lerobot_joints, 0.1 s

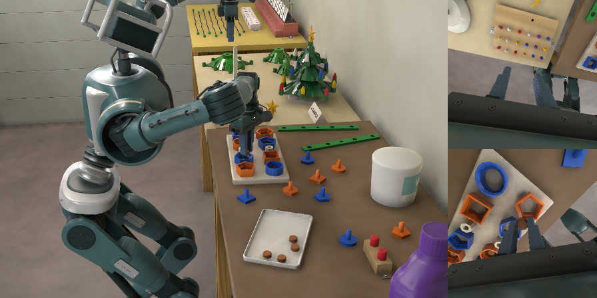R joints 122 32 -109 115 -66 78 -62, 373 -95 89, 0 0 -100, -66 -75 0, 18. L joints -9 125 27 84 124 -107 10, 379 443 283, -1 0 -100, 0 -100 0, 40. Torso joints 260. Base. Camera 181 -1631 862, 7 89 -45, 100 -9 -1
{"right_j1.pos": 121.7, "right_j2.pos": 31.9, "right_j3.pos": -109.5, "right_j4.pos": 115.3, "right_j5.pos": -66.1, "right_j6.pos": 78.1, "right_j7.pos": -62.3, "right_grip.pos": 17, "left_j1.pos": -9.2, "left_j2.pos": 125.3, "left_j3.pos": 26.8, "left_j4.pos": 83.9, "left_j5.pos": 124.4, "left_j6.pos": -106.7, "left_j7.pos": 10.3, "left_grip.pos": 37, "t1.pos": 259.8, "forward.pos": 0.0, "left.pos": 0.0, "turn_left.pos": 0.0}

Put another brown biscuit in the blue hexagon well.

{"right_j1.pos": 119.1, "right_j2.pos": 25.0, "right_j3.pos": -108.3, "right_j4.pos": 112.4, "right_j5.pos": -67.1, "right_j6.pos": 75.9, "right_j7.pos": -59.3, "right_grip.pos": 15, "left_j1.pos": -9.2, "left_j2.pos": 125.3, "left_j3.pos": 26.8, "left_j4.pos": 83.9, "left_j5.pos": 124.4, "left_j6.pos": -106.6, "left_j7.pos": 10.4, "left_grip.pos": 37, "t1.pos": 259.8, "forward.pos": -0.1, "left.pos": 0.0, "turn_left.pos": 0.0}
